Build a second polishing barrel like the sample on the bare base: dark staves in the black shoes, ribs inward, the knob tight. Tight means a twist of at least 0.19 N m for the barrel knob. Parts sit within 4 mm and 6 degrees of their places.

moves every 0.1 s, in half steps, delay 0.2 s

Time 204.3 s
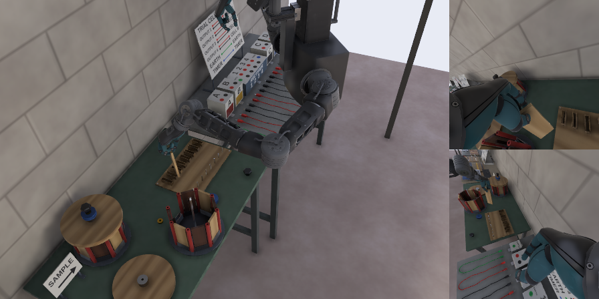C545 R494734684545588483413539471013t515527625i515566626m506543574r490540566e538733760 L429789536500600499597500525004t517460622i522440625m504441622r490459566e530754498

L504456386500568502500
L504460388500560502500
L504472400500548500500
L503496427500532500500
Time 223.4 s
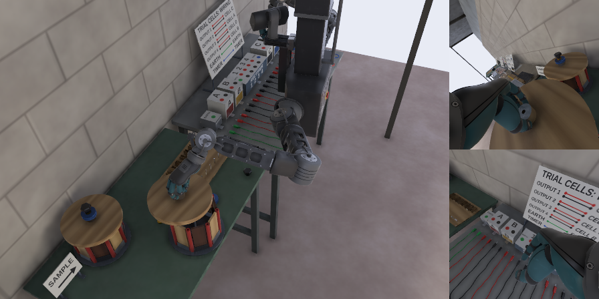C545 R542774719528588461411539525013t515527625i515566626m506543574r490540566e622773757 L446782481490599489572515568029t514471625i525426625m503428625r490459566e554765489

L503524508
L498512500
hold
hold
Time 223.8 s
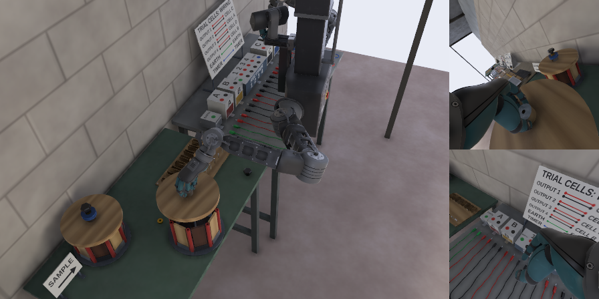C545 R542774719528588461411539525013t515527625i515566626m506543574r490540566e622773757 L450789487490599489572515568029t514471625i525426625m503428625r490459566e560765489

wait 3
L500498500
hold
hold
L502502502502500498500
L503506504504500497500
L505510503503500495500
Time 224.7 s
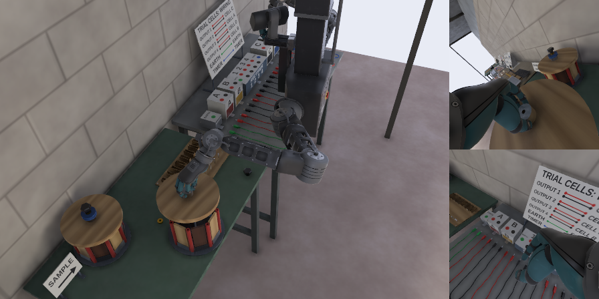C545 R542774719528588461411539525013t515527625i515566626m506543574r490540566e622773757 L450790487490599490572514568029t514471625i525426625m503428625r490459566e560765489

L504508501
L502508502502500498500
L500508500
L500510500e500510498
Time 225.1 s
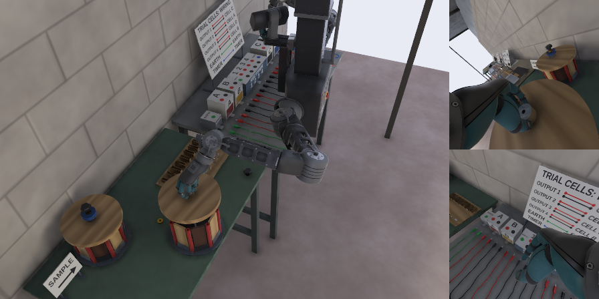C545 R542774719528588461411539525013t515527625i515566626m506543574r490540566e622773757 L451792488493599492573511568029t514471625i525426625m503428625r490459566e560765489

L500510500e500510498
L500510500e502504500
L500510500
L500506500
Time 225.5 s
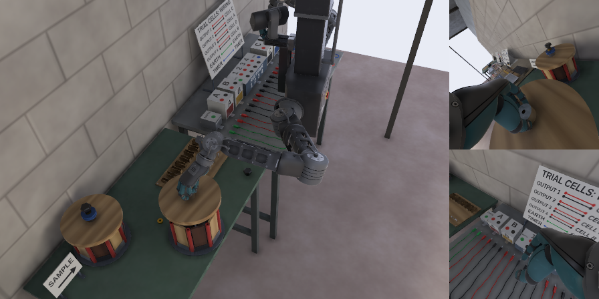C545 R542774719528588461411539525013t515527625i515566626m506543574r490540566e622773757 L451794488493599492573510568029t514471625i525426625m503428625r490459566e560766489

hold
hold
L500512498
L499528496
L500552498
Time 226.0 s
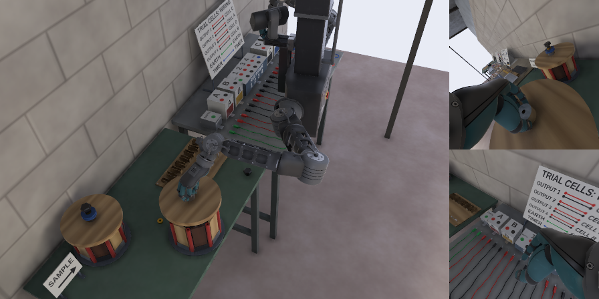C545 R542774719528588461411539525013t515527625i515566626m506543574r490540566e622773757 L451796488493599492573510568029t514471625i525426625m503428625r490459566e560766489

L500562498
L500560500
L500546500
L500524500
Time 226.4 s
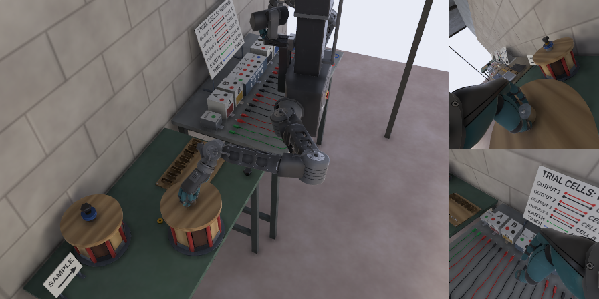C545 R542774719528588461411539525013t515527625i515566626m506543574r490540566e622773757 L451803488493599492573510568029t513471625i525426625m503428625r490459566e562766489

L500508500
hold
hold
Lt501487497i499506499m501506498
Lt500501500i500501500m500501500
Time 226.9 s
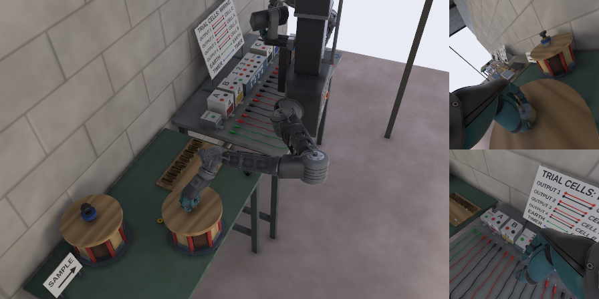C545 R542774719528588461411539525013t515527625i515566626m506543574r490540566e622773757 L451811488493599492573511568031t514473626i525426625m503428625r490459566e562766490

Lt500502500i500498500m500498500
L500496500t500504500i500496500m499496500
L498476500t500514499i500489500m500489500
L493452505502500500500t501516499i499488500m502487500
L475448524504496499500t501511499i499495500m503494500
L454458543504490497500t501504499i499503500m503501500
L426474547506484497500t501500499
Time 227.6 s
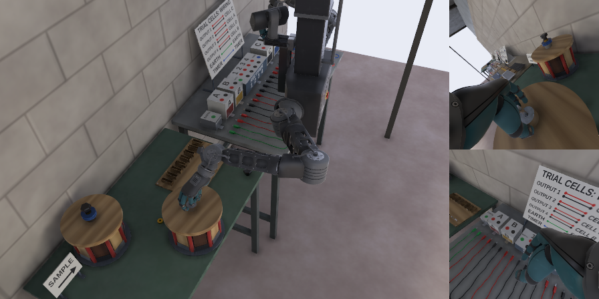C545 R542774719528588461411539525013t515527625i515566626m506543574r490540566e622773757 L451808488493599492573511568048t513482625i525418625m503420625r490459566e561766489

L406484534510478497500t501499500
L404488492512476496500
L416490452512478496500
L441492428508482499500
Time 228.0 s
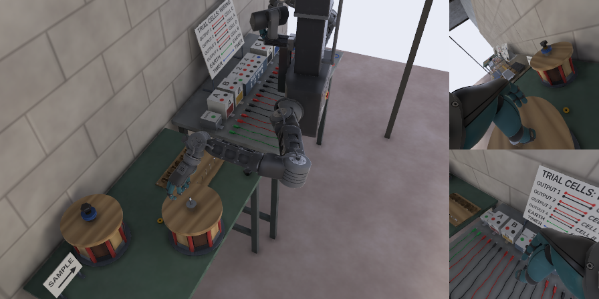C545 R542774719528588461411539525013t515527625i515566626m506543574r490540566e622773757 L440801495495600496567507574055t515488624i524418625m506418625r490459566e541768487

L462498433504488499500
L482498456
L493500483500498500500
hold
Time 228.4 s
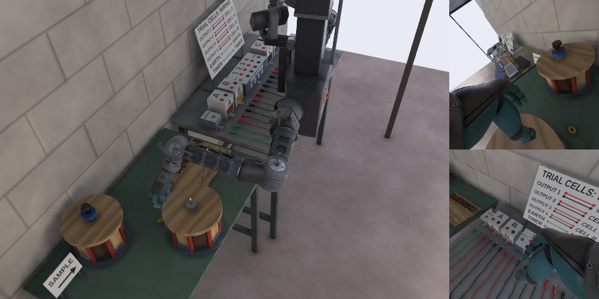C545 R542774719528588461411539524013t515527625i515566626m506543574r490540566e622773757 L424799487497600503556499583054t515488625i524418625m506418625r490459566e526773489

hold
B500500501
B500500509
B500500523
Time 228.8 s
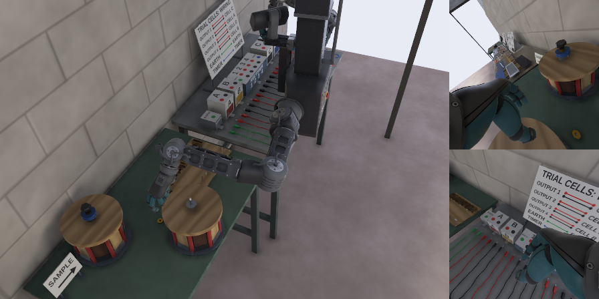C545 R542774719528588461411539525013t515527625i515566626m506543574r490540566e622773757 L423799483497600503554499584054t515488625i524418625m506418625r490459566e525774489

B500500540
B500500555
B500500566
B500500572
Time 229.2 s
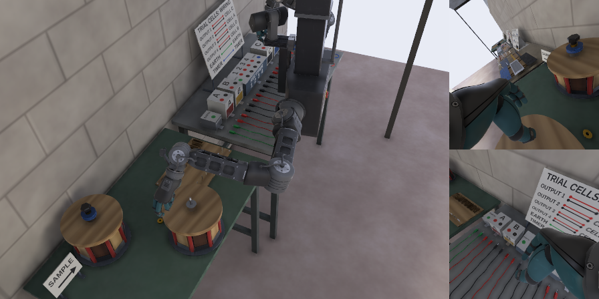C545 R537774717530588463410539519013t515527625i515566626m506543574r490540566e614773760 L431799474497600503549499587054t515488625i524418625m506418625r490459566e533774486

B500500573
B500500571
B500500564
B500500553
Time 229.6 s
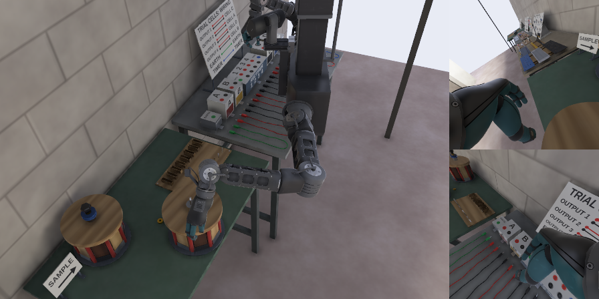C545 R521774709536588469408539504013t515527625i515566626m506543574r490540566e586773765 L459799452496600502534499594054t515488625i524418625m506418625r490459566e561774481

B500500538
B500500522
hold
hold
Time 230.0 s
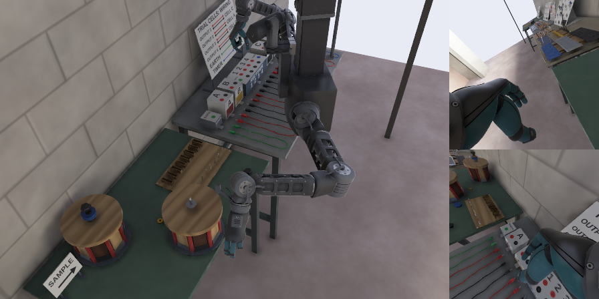C545 R507774698541588476409539487013t515527625i515566626m506543574r490540566e564773765 L492799434496600502516499599054t515488625i524418625m506418625r490459566e583773480

hold
hold
hold
L503474504t500507500i500494500m500494500
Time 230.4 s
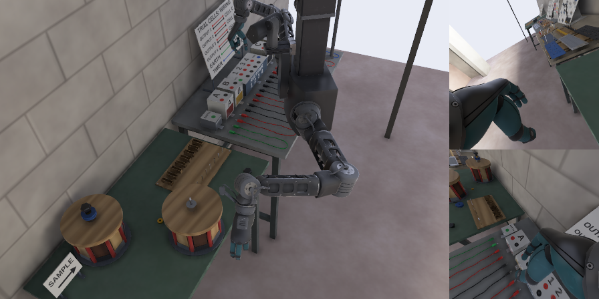C545 R506774697541588476409539486013t515527625i515566626m506543574r490540566e562773765 L494799433496600502515499599054t515488625i524418625m506418625r490459566e585774480

L506444511500504500500t500508500i500492500m500492500
L517420534500510500500
L529416560500514500500m500497500
L543424587500522500500
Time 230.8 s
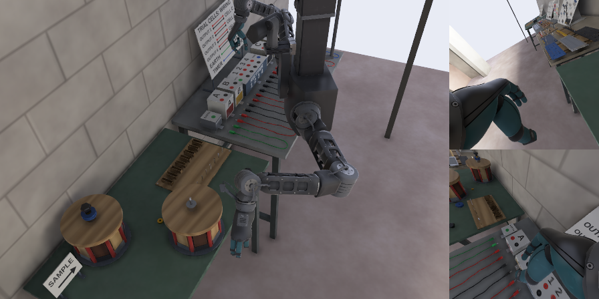C545 R506774697541588476409539486013t515527625i515566626m506543574r490540566e562773765 L495793434496600502516499599064t515493625i524413625m506413625r490459566e584774480

L549436602500528498500
L549446614500534498500
L540454620500538498500
L524462626500544498500e527506508
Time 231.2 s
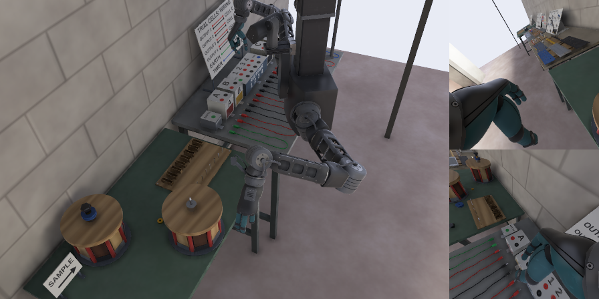C545 R506774697541588476409539486013t515527625i515566626m506543574r490540566e562773765 L501780447496600502527500596070t515496625i524411625m506410625r490459566e592771482

L511468630502546498500e504510499
L491476631502548498500e487498496
L475482631502550498500e460504486
L456492628500552498500e422520475
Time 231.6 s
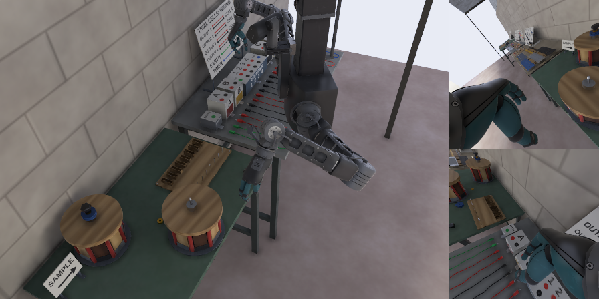C545 R506774697541588476409539486013t515527625i515566626m506543574r490540566e562773765 L508770474498600501556500583070t515496625i524410625m506410625r490459566e598771484

L439498622500552500500
L421506611500552500500
L411514600500550500500
L401528585500546500500
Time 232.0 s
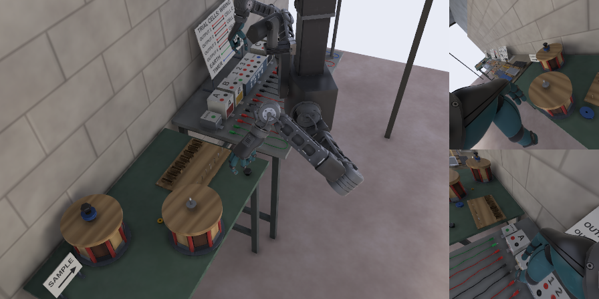C545 R506774697541588476409539486013t515527625i515566626m506543574r490540566e562773765 L500768500499600501581500559070t515496625i524410625m506410625r490459566e585774480

L399542571500540500500
L411570555500532500500
L431596542500526500500
L452618529500518500500
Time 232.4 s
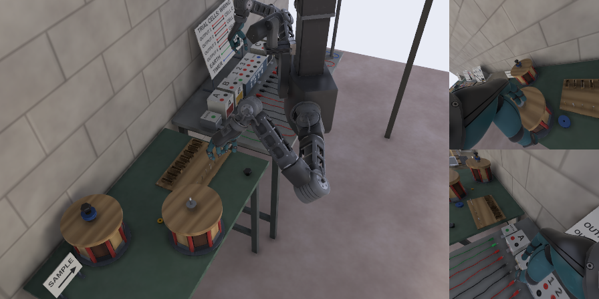C545 R505774697541588476409539486013t515527625i515566626m506543574r490540566e562773765 L480773517500600500596500530070t515496625i524410625m506410625r490459566e558782480

L465628521500514500500
L474632516500510502500
L481634511500508502500
L489634506500508502500
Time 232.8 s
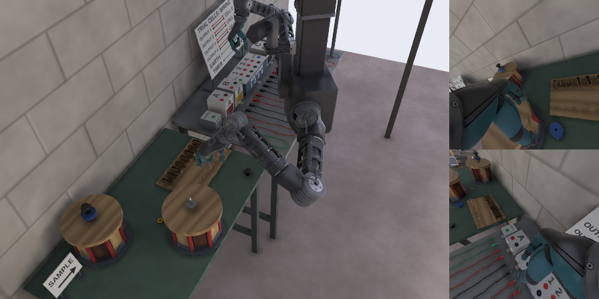C545 R506774697541588476409539486013t515527625i515566626m506543574r490540566e562773765 L469791524501600500599499516070t515496625i524410625m506410625r490459566e558787480

L492634503500508502500
L494634503500506500500
L496628503500504500500
L498598502500504502500
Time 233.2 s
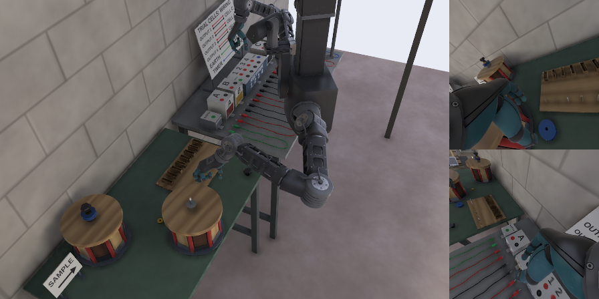C545 R506774697541588476409539486013t515527625i515566626m506543574r490540566e562773765 L466819526501600499600500509070t515496625i524410625m506410625r490459566e565787479

L500564500
L502536498
L500524498
L500512500
